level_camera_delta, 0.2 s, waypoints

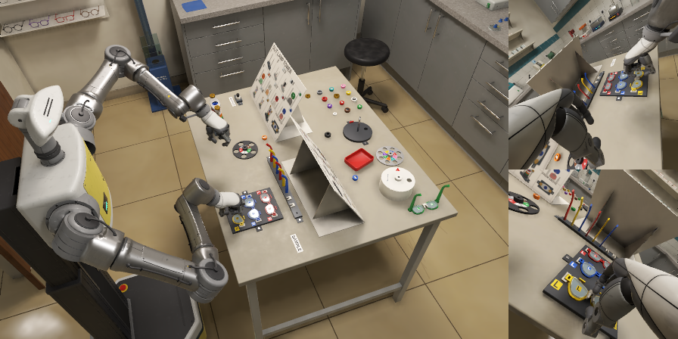R -171 1269 921, 0 100 0, 95 -1 30, 14, tips 16 29 122, 18 72 123, 6 47 80, -11 43 71. L -221 1145 1190, 0 100 -1, -90 0 44, 15, tips 16 -29 122, 18 -72 123, 7 -47 80, -11 -44 71. Base. Camera 1298, -5 74 67, 100 7 0

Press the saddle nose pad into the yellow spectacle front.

R499512499500500500501t500499500i500501500m500500500r500500500 L500500500500500500501t500500500i500501500m500500500r500500500 B500500500
